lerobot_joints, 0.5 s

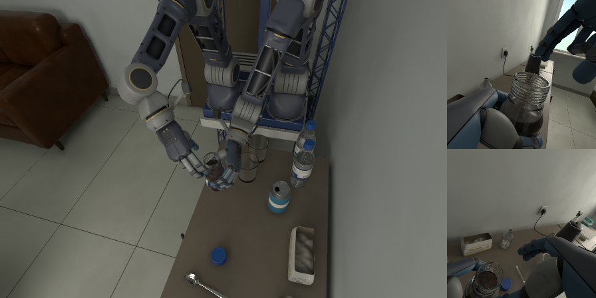R joints 7 20 3 89 46 59 -48, 717 -41 335, -22 36 -91, 85 52 0, 67, tips 12 -1 104, 20 79 105, 5 80 105, -8 34 55. L joints 4 17 26 135 24 -39 51, 694 -27 237, 56 -65 -51, -75 -66 2, 37, tips 12 -15 104, 17 -63 105, 4 -66 105, -11 -71 102. Torso joints 509. Camera 1054 145 804, -62 -22 -76, -27 96 -6
{"right_j1.pos": 7.0, "right_j2.pos": 20.5, "right_j3.pos": 3.1, "right_j4.pos": 89.2, "right_j5.pos": 45.7, "right_j6.pos": 58.5, "right_j7.pos": -48.1, "right_grip.pos": 84, "right_thumb_x.pos": 12.2, "right_thumb_y.pos": -0.8, "right_thumb_z.pos": 104.1, "right_index_x.pos": 20.0, "right_index_y.pos": 78.9, "right_index_z.pos": 105.3, "right_middle_x.pos": 5.0, "right_middle_y.pos": 79.7, "right_middle_z.pos": 105.4, "right_ring_x.pos": -8.2, "right_ring_y.pos": 33.7, "right_ring_z.pos": 55.3, "left_j1.pos": 4.4, "left_j2.pos": 17.2, "left_j3.pos": 26.1, "left_j4.pos": 135.0, "left_j5.pos": 23.7, "left_j6.pos": -38.9, "left_j7.pos": 51.0, "left_grip.pos": 46, "left_thumb_x.pos": 11.9, "left_thumb_y.pos": -15.0, "left_thumb_z.pos": 103.7, "left_index_x.pos": 16.6, "left_index_y.pos": -63.4, "left_index_z.pos": 104.5, "left_middle_x.pos": 4.2, "left_middle_y.pos": -65.8, "left_middle_z.pos": 105.2, "left_ring_x.pos": -10.6, "left_ring_y.pos": -71.4, "left_ring_z.pos": 101.9, "t1.pos": 508.8}

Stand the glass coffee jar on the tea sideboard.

{"right_j1.pos": 5.6, "right_j2.pos": 31.0, "right_j3.pos": -0.2, "right_j4.pos": 86.6, "right_j5.pos": 50.0, "right_j6.pos": 47.6, "right_j7.pos": -50.2, "right_grip.pos": 84, "right_thumb_x.pos": 12.3, "right_thumb_y.pos": -1.6, "right_thumb_z.pos": 104.2, "right_index_x.pos": 20.1, "right_index_y.pos": 78.9, "right_index_z.pos": 105.3, "right_middle_x.pos": 5.4, "right_middle_y.pos": 79.9, "right_middle_z.pos": 105.6, "right_ring_x.pos": -8.2, "right_ring_y.pos": 33.7, "right_ring_z.pos": 55.4, "left_j1.pos": 27.2, "left_j2.pos": 16.9, "left_j3.pos": 32.8, "left_j4.pos": 141.4, "left_j5.pos": -25.8, "left_j6.pos": -41.4, "left_j7.pos": 74.5, "left_grip.pos": 27, "left_thumb_x.pos": 14.1, "left_thumb_y.pos": -49.9, "left_thumb_z.pos": 91.8, "left_index_x.pos": 16.7, "left_index_y.pos": -42.9, "left_index_z.pos": 99.8, "left_middle_x.pos": 3.4, "left_middle_y.pos": -53.1, "left_middle_z.pos": 101.8, "left_ring_x.pos": -10.2, "left_ring_y.pos": -64.9, "left_ring_z.pos": 101.7, "t1.pos": 509.3}
